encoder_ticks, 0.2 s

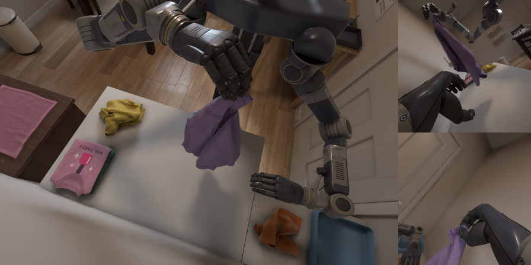R joints 41 100 -47 101 109 -42 3, 420 38 1341, 27 72 -65, 22 61 76, 2, tips 16 42 122, 21 59 125, 4 60 124, -13 56 122, -27 58 110. L joints 68 59 -73 69 133 -93 -88, 454 242 949, 3 -64 -76, -4 76 -64, 55, tips 15 -12 124, 21 -82 125, 4 -82 125, -13 -82 122, -28 -85 109. Torso joints 547. Base. Camera 657 34 1615, -41 -9 -91, -37 92 7
2516,3188,1518,3196,3291,1567,2079,2,16,42,122,21,59,125,4,60,124,-13,56,122,-27,58,110,2826,2722,1216,2837,3557,995,1051,55,15,-12,124,21,-82,125,4,-82,125,-13,-82,122,-28,-85,109,547,0,0,2048

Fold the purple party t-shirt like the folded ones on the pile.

2516,3189,1519,3196,3291,1566,2078,1,16,46,121,21,56,123,4,59,124,-13,57,122,-27,58,110,2817,2703,1226,2804,3591,965,1028,56,15,-12,124,21,-82,125,4,-82,125,-13,-83,122,-28,-85,109,546,0,0,2048
